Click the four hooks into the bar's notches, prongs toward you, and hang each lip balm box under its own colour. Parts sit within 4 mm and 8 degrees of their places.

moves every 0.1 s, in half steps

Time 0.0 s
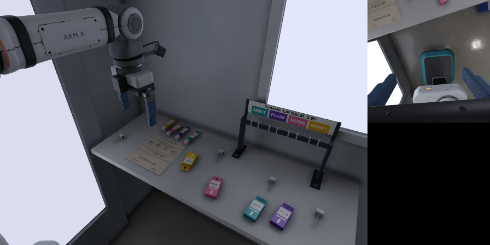C534 R470585382500600501570501428110e418531304

hold
R500494500
R500482500e500482500
R500466500e500464500
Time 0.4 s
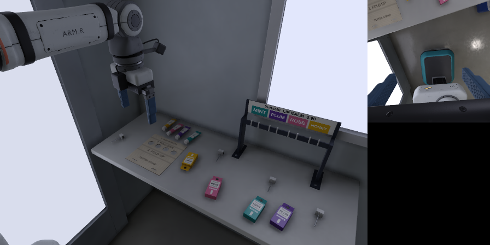C534 R470583382500600501570501428110e418531304

R500452500e500454500
R500444500e500456500
R500450500e500456500
R500454500e500456500
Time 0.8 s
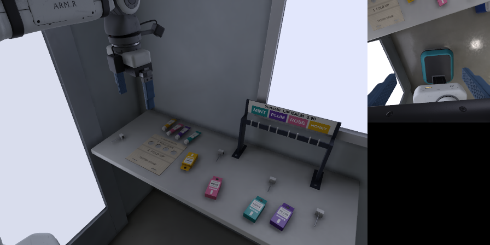C534 R470572382500600501570501428110e418521304

R500456500e500456500
R500456500e500456500
R500464500e500456500
R500480500e499464499
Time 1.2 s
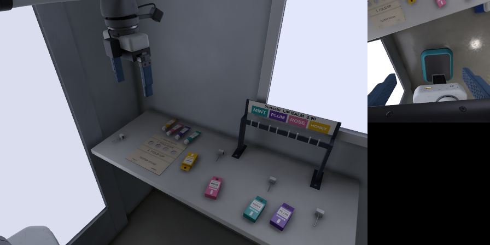C534 R470564382500600501570501428110e418512304

hold
hold
hold
hold
hold
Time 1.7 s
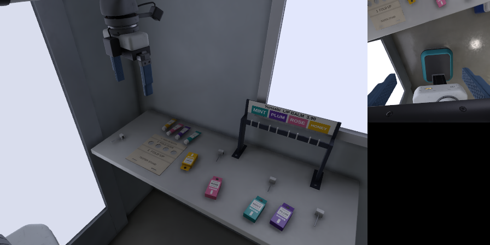C534 R470564382500600501570501428110e418510304

B502500500
B508500500
B516500501
B524500501
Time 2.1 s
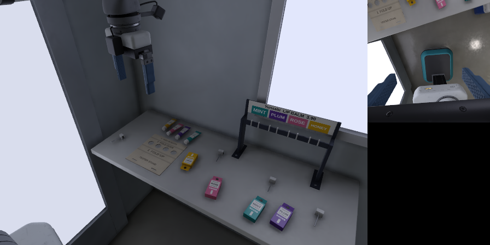C534 R472564384500600501570501428110e420510307

B532500502
B538500503
B543500504
B547500505
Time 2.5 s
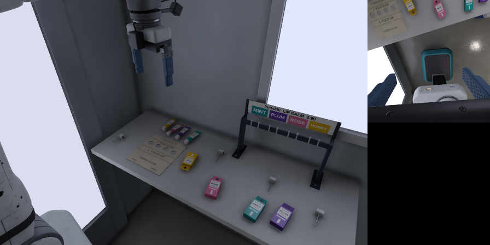C534 R483564395500600501570501428110e431510317

B550501506
B551501507
B550501506
B548501504
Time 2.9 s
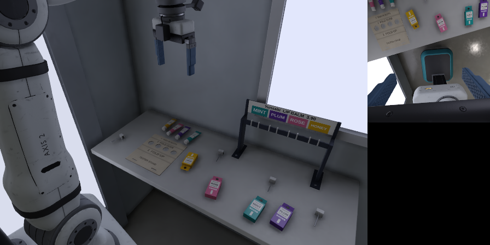C534 R497564410500600501570501429110e446510332

R497498497 B545501504
B540502503
B534502501
B526502499
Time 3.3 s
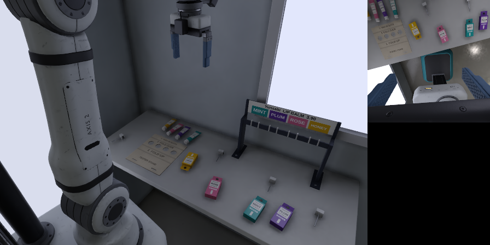C534 R508564423500600501572501430110e457510344

B518502497
B510502496
hold
hold
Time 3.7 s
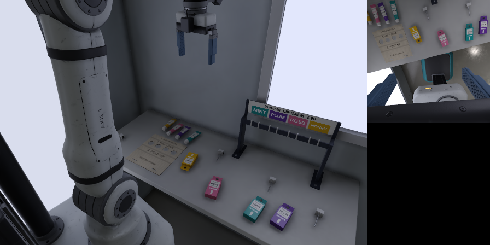C534 R511564427500600501572501430110e461510347

hold
hold
hold
R487512509499492501460 B500500500
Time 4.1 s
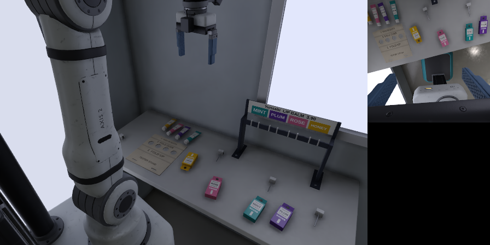C534 R511564426500600501572501430110e461510347

R472526517497484503460
R456544532494476503460
R445554538494470503460
R435562545494464503460
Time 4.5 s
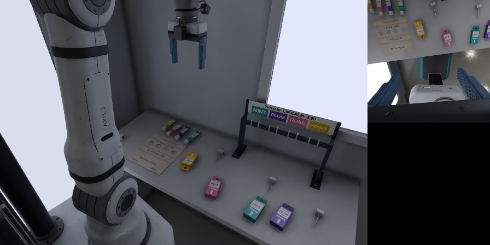C534 R503572432499600497582500442090e461510350

R431566549494462505460
R429570550494462505460
R429572550493462504460
R428572551494462503467
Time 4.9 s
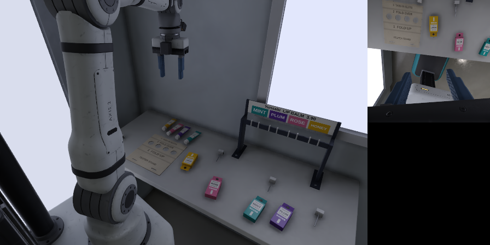C534 R488586442498600491594499467054e462512360

R428570551496462504500
R428570551497464505500
R428570551496464504500
R429570553497464503500
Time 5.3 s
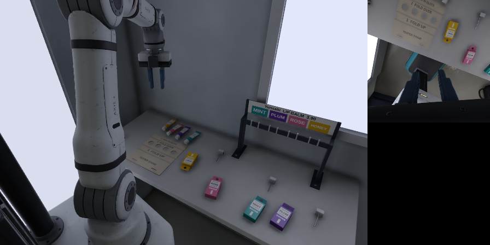C534 R473601453498599487600501493030e460516372

R429572553500466503500
R431572551500466503500
R429570553500468503500
R429570556501468504500
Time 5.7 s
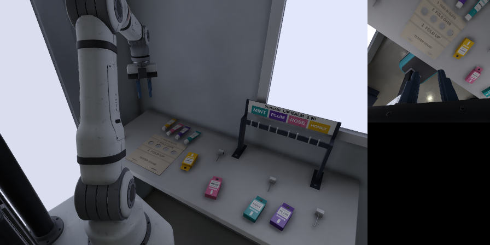C534 R458616464500599486598502517030e456522386

R428572554503468503500
R429572553505468503500
R428572554505470503500
R429572556505470503500
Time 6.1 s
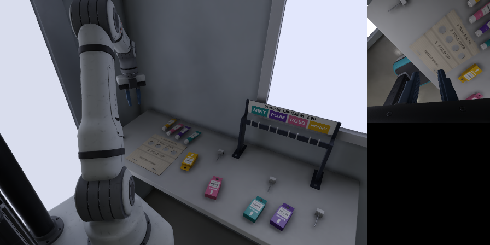C534 R443631475501599488592504539030e449531399

R429570556505470503500
R429570556508472503500
R429572556508472503500
R432576553508474503500
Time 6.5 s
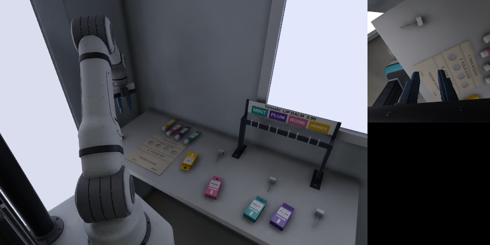C534 R429646487501600493582503557030e442542411

R436582549508476503500
R445592541508480503500
R457598533508484503500
R472600523507490502500
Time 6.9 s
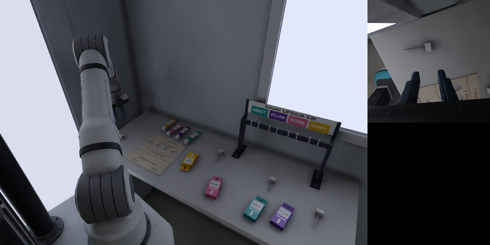C534 R417665496500600498572501569030e435556420

R484594515504494502500
R493576507
R497554503
R500528500
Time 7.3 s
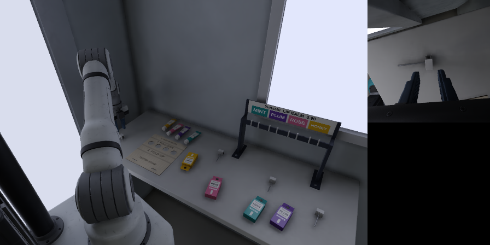C534 R415681498500600499570501571030e432567425

hold
hold
hold
hold
R498518504501498499500
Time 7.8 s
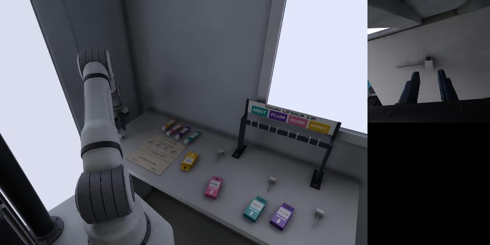C534 R415683498500600499570500571030e432567426

R495534507
R495544507
R497536505
R499522501
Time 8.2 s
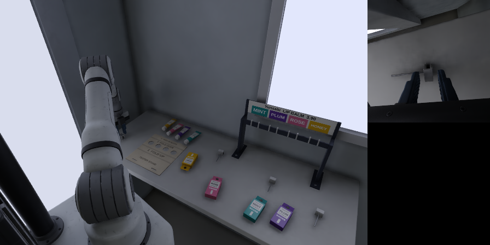C534 R414690499500600500570500572030e431573428

hold
R500500500
R501500499501500501470
hold
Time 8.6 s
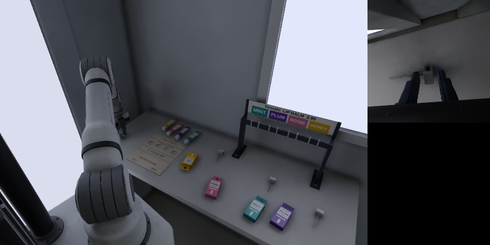C534 R414691499500600500570500572030e431574428

R500500500500500500500
hold
hold
hold
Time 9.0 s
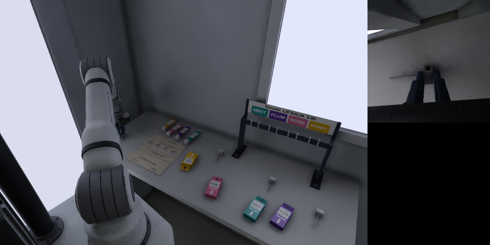C534 R414691499500600500570500572014e431574428

hold
hold
R501476499
R503448497
R517420492499498499500
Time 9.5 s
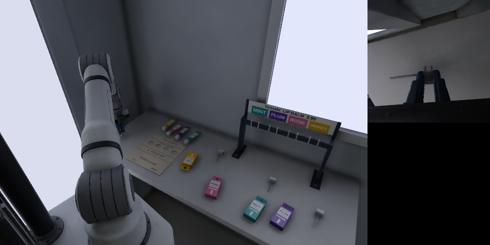C534 R414684499500600500570500572014e432570427

R536412486496498498500
R561418478494496500500
R581432471493494501500
R595448466492492500500
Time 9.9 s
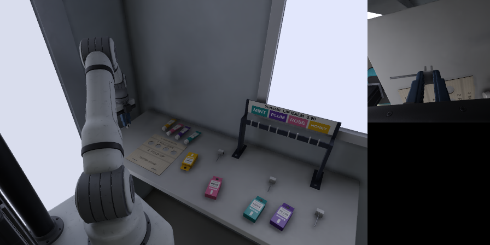C534 R428669494500600497567502574014e439557421

R601456463492492500500
R603462462494492500500
R603462462496494501500
R603462462496496501500
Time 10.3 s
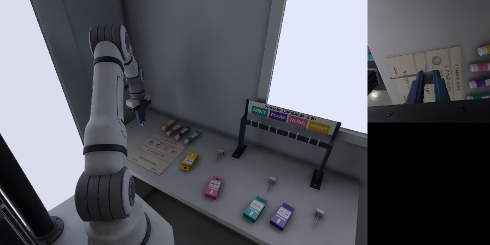C534 R449661486500600493563505577014e450547416

R601462463496496501500
R603462465497496500500
R603462465499496501500
R601462463499496501500
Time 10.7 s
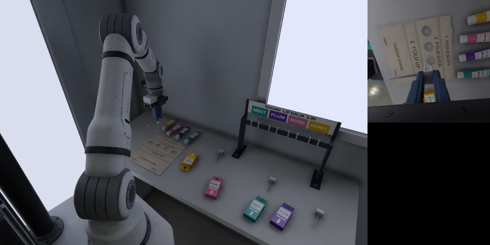C534 R471653479499600492561507579014e461540410

R601462463500496503500
R601462466501496501500
R603462465
R603462465503498500500
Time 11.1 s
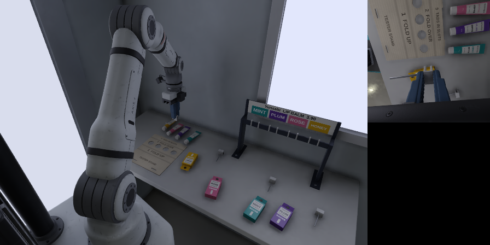C534 R492645471498600492559507580014e471534402

R601462466506498500500
R602462467506498500500
R604462466504498499500
R605464468504498496500
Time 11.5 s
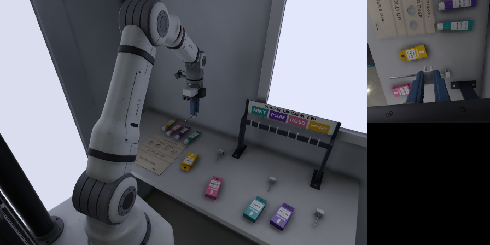C534 R513637464498600496558504582014e480531394

R604466469504498496500
R606472472504498499500
R610482476
R614492481501500499500
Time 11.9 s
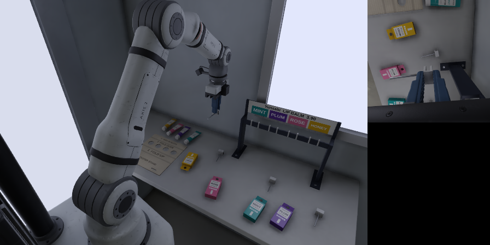C534 R536632459498600499557502582014e488531390

R614498484
R613502485
R613504488
R608506489
